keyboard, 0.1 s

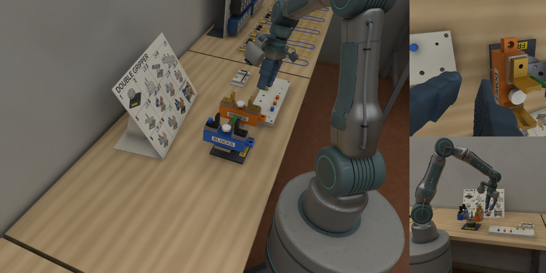R 223 644 989, -18 97 -18, -69 -26 -68, 21. Base. Camera 1695, 2 67 74, 100 -3 0

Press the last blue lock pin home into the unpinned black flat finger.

> d13 f17 w11 e1
